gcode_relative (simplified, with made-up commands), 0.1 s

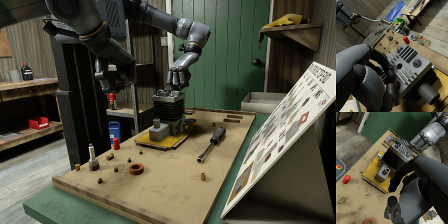R 463 -289 216, 0 0 -100, -5 100 0, 0, tips 17 34 107, 25 58 109, 6 44 75, -13 40 67. L 481 0 178, 1 1 -100, 20 98 1, 0, tips 17 -36 107, 25 -57 109, 6 -44 64, -13 -42 57. Base. Camera 848 -650 301, -53 81 -26, 84 54 -5

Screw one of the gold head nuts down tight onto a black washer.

T2 G91 G1 X-0.9 Y-0.6 Z0.0 A0.0 B0.1 C-12.5 S0.0
